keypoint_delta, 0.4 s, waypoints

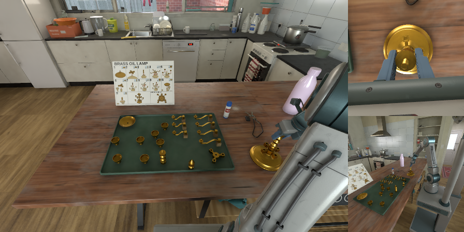R 459 499 448, -3 94 35, 100 1 8, 30. Base. Camera 1543, 0 65 76, 100 0 0

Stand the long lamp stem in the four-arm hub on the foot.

R500502499510499501491499499 B500500500
